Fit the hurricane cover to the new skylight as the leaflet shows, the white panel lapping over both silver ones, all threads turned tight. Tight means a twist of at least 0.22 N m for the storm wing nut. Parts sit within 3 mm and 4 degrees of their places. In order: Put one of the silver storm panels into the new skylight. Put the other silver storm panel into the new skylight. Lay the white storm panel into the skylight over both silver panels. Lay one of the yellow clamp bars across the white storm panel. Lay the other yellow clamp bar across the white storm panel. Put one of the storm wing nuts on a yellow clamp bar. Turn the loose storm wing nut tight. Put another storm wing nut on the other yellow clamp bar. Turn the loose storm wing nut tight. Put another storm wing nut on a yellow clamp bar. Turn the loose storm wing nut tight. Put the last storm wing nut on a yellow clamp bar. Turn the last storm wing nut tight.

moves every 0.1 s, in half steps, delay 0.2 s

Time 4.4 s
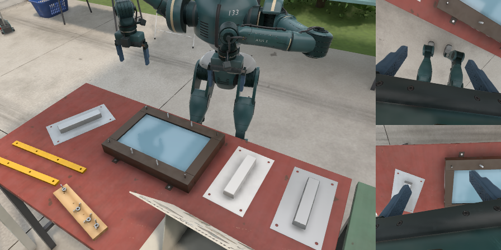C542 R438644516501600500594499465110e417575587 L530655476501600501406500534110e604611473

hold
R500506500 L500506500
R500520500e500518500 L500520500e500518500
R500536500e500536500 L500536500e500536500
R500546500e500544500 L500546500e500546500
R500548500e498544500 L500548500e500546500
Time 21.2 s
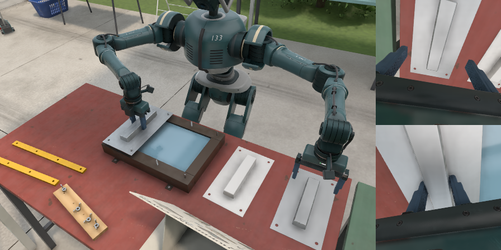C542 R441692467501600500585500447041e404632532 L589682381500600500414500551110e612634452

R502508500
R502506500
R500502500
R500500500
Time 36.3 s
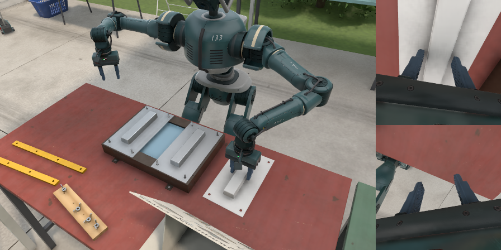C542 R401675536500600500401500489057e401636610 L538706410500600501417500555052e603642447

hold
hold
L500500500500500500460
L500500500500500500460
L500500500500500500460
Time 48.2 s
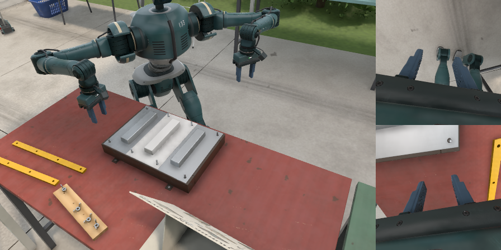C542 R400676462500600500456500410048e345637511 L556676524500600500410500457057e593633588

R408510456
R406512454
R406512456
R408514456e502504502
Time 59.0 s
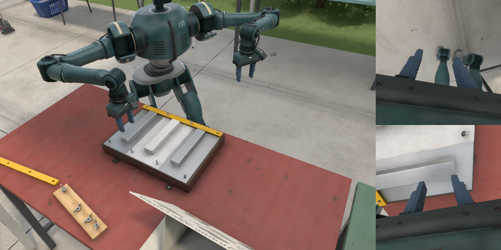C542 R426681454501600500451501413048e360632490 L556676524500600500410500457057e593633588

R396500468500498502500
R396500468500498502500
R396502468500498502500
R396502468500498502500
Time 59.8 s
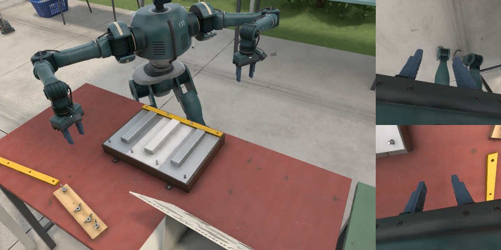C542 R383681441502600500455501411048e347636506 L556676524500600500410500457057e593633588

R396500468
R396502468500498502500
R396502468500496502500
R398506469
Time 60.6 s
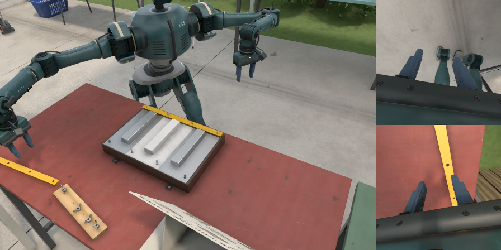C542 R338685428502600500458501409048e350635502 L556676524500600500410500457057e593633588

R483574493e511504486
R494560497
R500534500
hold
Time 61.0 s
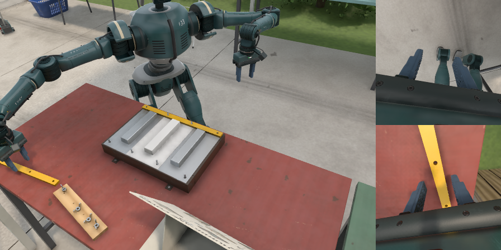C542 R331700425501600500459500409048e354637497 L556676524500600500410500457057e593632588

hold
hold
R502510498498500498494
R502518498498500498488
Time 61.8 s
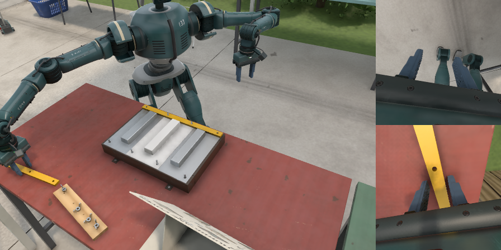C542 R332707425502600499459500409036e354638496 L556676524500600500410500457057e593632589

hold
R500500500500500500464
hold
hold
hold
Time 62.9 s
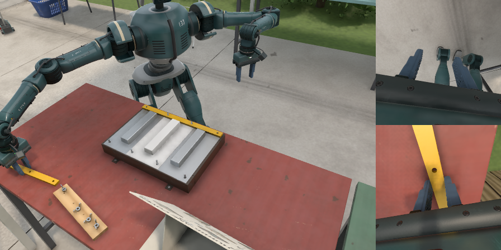C542 R332708425502600499459500409024e355639495 L556676524500600500410500457057e593632588

R500418500
R506402499
R527404498
R551420498500502500500
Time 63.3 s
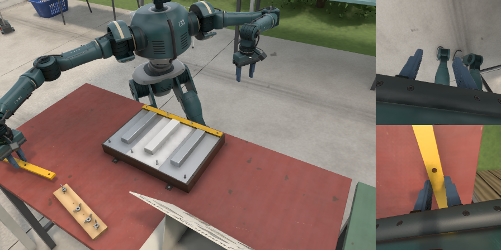C542 R332692425502600499459500409024e353635498 L556676524500600500410500457057e593632588

R578454497
R596484496500502500500
R604498497502504500500
R608500496
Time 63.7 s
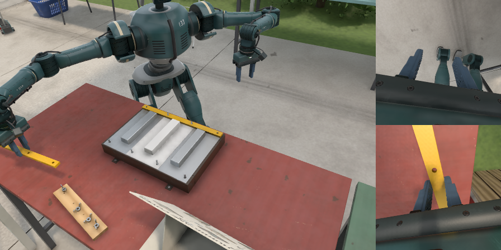C542 R347681425501600499458499409024e351634500 L556676524500600500410500457057e593632588

R610502496500502498500
R608502496
R606502497500502500500
R608500498500504500500
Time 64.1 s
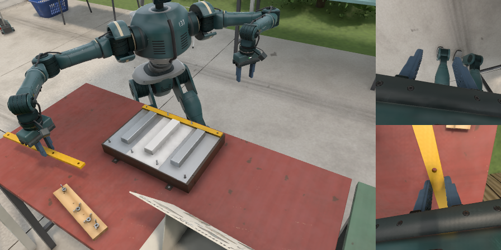C542 R368681424502600499455500411024e352634498 L556676524500600500410500457057e593632588

R608500498e528492468 Le498500500
R606500497500502500500e534490465
R606500495500502500500
R608500496500502500500
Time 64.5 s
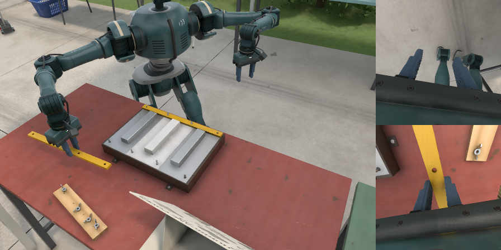C542 R391681424501600499453500412024e357634492 L556676524500600500410500457057e593632588

R606500497500504500500
R606500497
R606500497500502498500
R606500497500502498500
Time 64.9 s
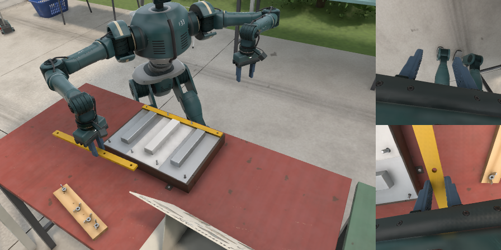C542 R415681423501600500451500413024e367633483 L556676524500600500410500457057e593633588

R606500497500502500500e571492461
R606500497500504500500
R604500497
R598504498500502500500
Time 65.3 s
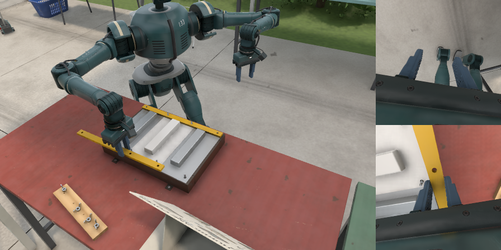C542 R441682422501600500448501414024e385632473 L556676524500600500410500457057e593633588

R573516498
R543526499
R516522499
hold
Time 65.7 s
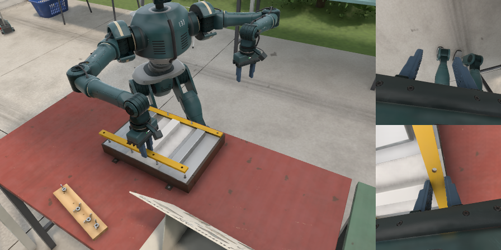C542 R456684422501600500448501415024e397633469 L556676524500600500410500457057e593633588

hold
R500496502
R500498502
R500502500500502502500
R500506500
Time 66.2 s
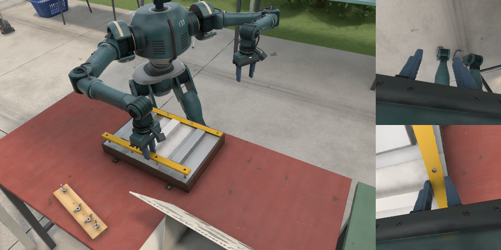C542 R458686422502600500448501415024e398634469 L556676524500600500410500457057e593633588

R500508500
R500510500
R498510500
R500510502
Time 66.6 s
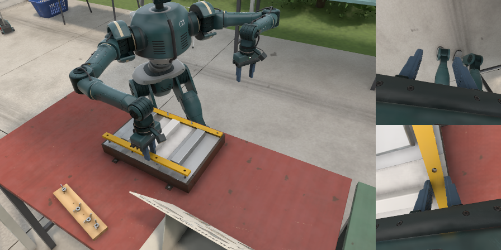C542 R458688422501600500447500415024e399635469 L556676524500600500410500457057e593633588

R500510502
R500510500
R498510500
R500510500
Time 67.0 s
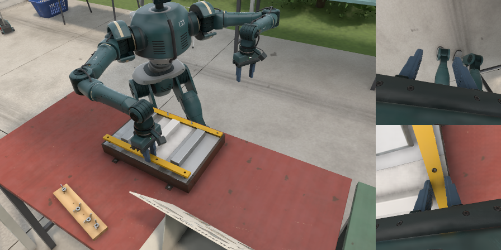C542 R458691422501600500447500415024e398636469 L556676524500600500410500457057e593633588

R500508500
R500508500
R500508500
hold
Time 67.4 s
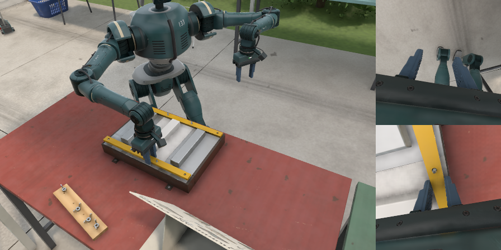C542 R458693422501600500447500415024e398637469 L556676524500600500410500457057e593633588

hold
R500500502500500500512
hold
hold
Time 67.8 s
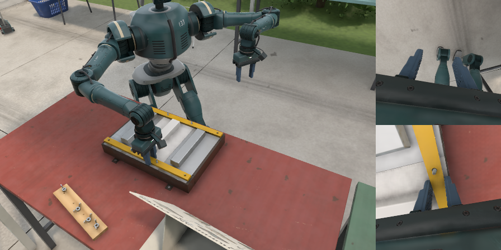C542 R458694422501600500447501415024e398637469 L556676524500600500410500457057e593633588

hold
hold
hold
R500478500
R496454497
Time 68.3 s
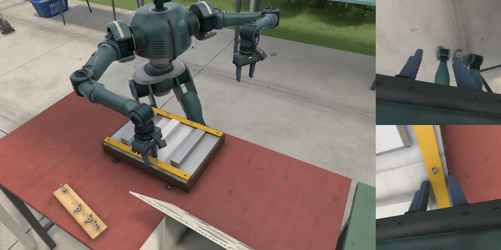C542 R458694422501600500447501415036e398637469 L556676524500600500410500457057e593633588

R475440492
R448440483
R425462477
R409488475
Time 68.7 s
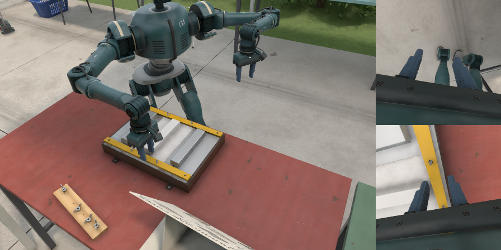C542 R452682420501600500447500415036e395633469 L556676524500600500410500457057e593633588

R403502472
R401502471500502500500
R401502471
R401502471
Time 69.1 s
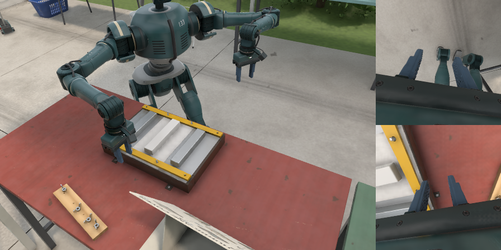C542 R431681414502600500446501416036e385633473 L556676524500600500410500457057e593633588

R403502472
R403502472
R403502472e487490506
R401502471e491494505
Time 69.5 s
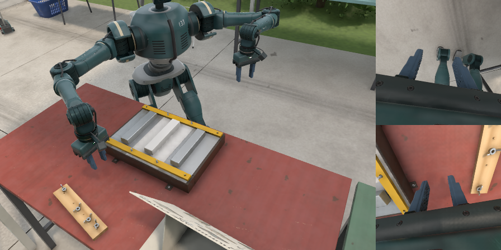C542 R410681408502600500446501416036e378633476 L556676524500600500410500457057e593633588

R405506472500502502500e500504502
R411522477e507506497
R426542480
R442556482
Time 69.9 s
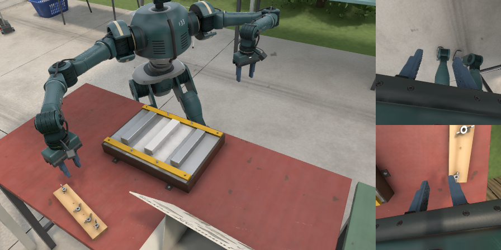C542 R392683402502600500446501416036e378633476 L556676524500600500410500457057e593633588

R467558490500500500500
R487550496
R496530497
hold
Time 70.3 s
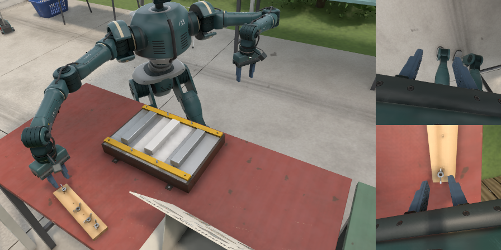C542 R381694399502600500445501416036e381636475 L556676524500600500410500457057e593633588

R500500500
hold
R500502500500500500485
R498512498
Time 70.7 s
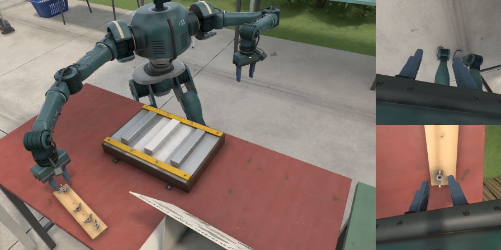C542 R381697399502600500445501416036e382638474 L556676524500600500410500457057e593633588

R496522497500502500500
R498528498
R500526500
R500516500
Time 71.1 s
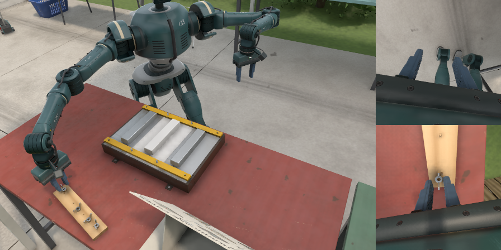C542 R380700399502600500445501417021e383639474 L556676524500600500410500457057e593633588

hold
R500500500
R500500500500500500479
hold
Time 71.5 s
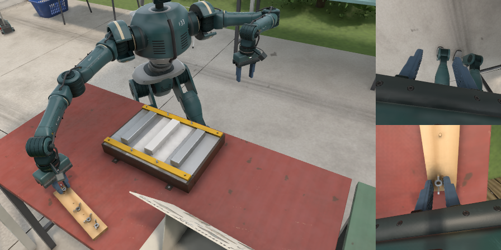C542 R380703399502600500445501417021e384641474 L556676524500600500410500457057e593633588

hold
hold
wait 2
R500474500
R502444500
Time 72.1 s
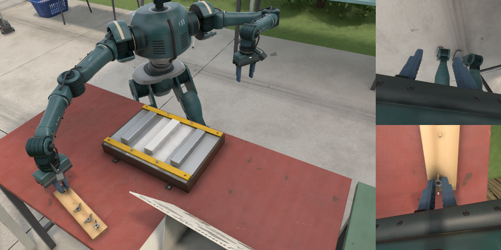C542 R380703399502600500445501417013e384641474 L556676524500600500410500457057e593633588

R502416502
R507404505
R525420522500498500500
R544446542500494500500
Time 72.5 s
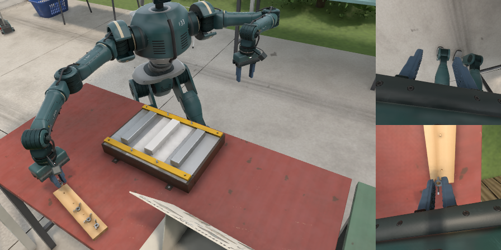C542 R381689399502600499445500417013e381634475 L556676524500600500410500457057e593633588

R558470556500492500500
R572490569500490500500
R579502576502490498500
R580504578502490498500
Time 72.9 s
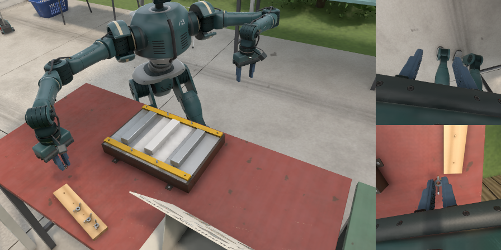C542 R389679407501600499448499415013e371632480 L556676524500600500410500457057e593633588

R581504576502488498500
R581506576502488498500
R582506579502488498500
R582504579502490498500e500496502
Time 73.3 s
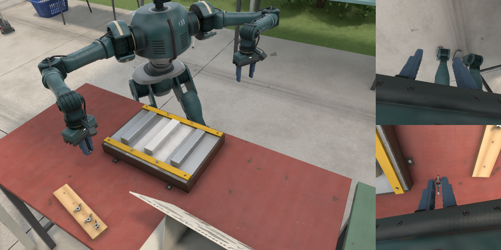C542 R406679423501600499455499411013e364633486 L556676524500600500410500457057e593633588

R580504578502490500500e507490495
R581504576502488500500e512498488
R581504576502488498500e521498483
R581504576502490498500
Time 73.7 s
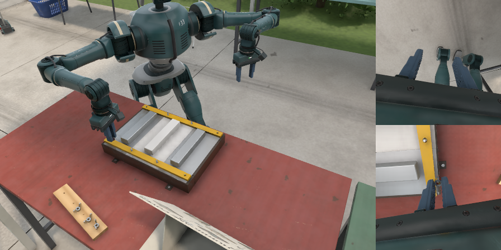C542 R425680443500600499464499407013e364632485 L556676524500600500410500457057e593633588

R581504576500490500500
R580504578500488500500
R580504578502488498500
R580502578502488498500
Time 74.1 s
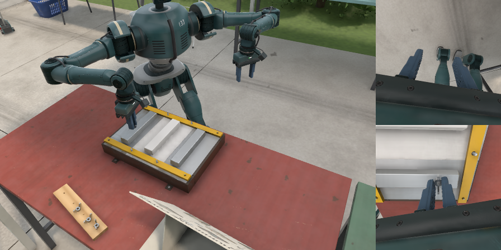C542 R442681459500600499471499404013e372632480 L556676524500600500410500457057e593633588

R579502576500490498500
R577502574500490500500e579490466
R566502564502490500500e571486473
R552502551502492500500e558490481
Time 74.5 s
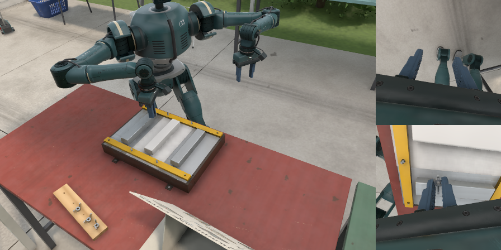C542 R458681474500600500479500402013e383631474 L556676524500600500410500457057e593633588

R533502534e538500488 Le500496500
R514500512500498498500
hold
R498500500
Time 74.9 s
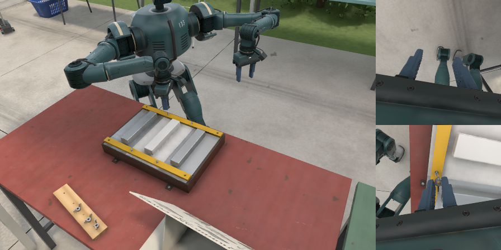C542 R469682485499600500484500401013e396630469 L556676524500600500410500457057e593633588

hold
R500508500
R500524498
R500532498
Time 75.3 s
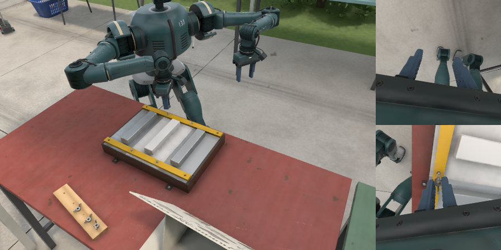C542 R469682486500600500485500401013e396630469 L556676524500600500410500457057e593633588

R500526500
R500520500
R500516500
R500512500500530500500
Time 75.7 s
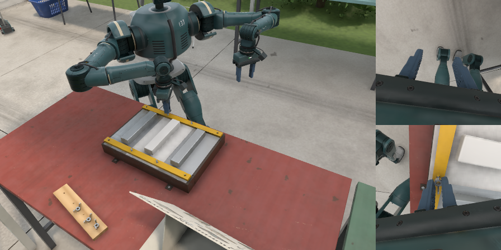C542 R469688486500600500485500401013e396633469 L556676524500600500410500457057e593633588

R500504500500574500500
R500500500500600500500
R500500500500606500500e504496501
R500500500500608500500
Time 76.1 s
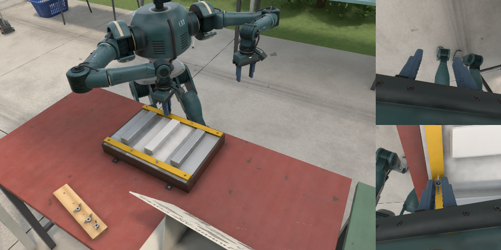C542 R469689486500600501442501418013e396634469 L556676524500600500410500457057e593633588

R500500500500608500500
R500500500500608502500e502496498 Le500500502
R500500500500608502500
R500500500500608500500
